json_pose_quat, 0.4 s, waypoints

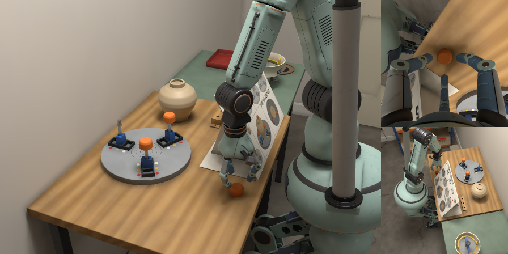R 165 189 63, -8 -2 -100, 98 20 -9, 55, tips 0 -35 146, 30 18 147, -31 18 146. Base. Camera -48 1036 766, 33 -78 -53, -92 -39 0
{"arm": {"position": [0.165, 0.189, 0.063], "rotation": [0.027, -0.631, -0.775, 0.034], "gripper": 0.055, "thumb": [0.000, -0.035, 0.146], "index": [0.030, 0.018, 0.147], "middle": [-0.031, 0.018, 0.146]}, "base": [0.000, 0.000, 0.000]}

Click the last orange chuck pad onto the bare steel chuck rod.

{"arm": {"position": [0.163, 0.187, 0.027], "thumb": [0.000, -0.036, 0.146]}}
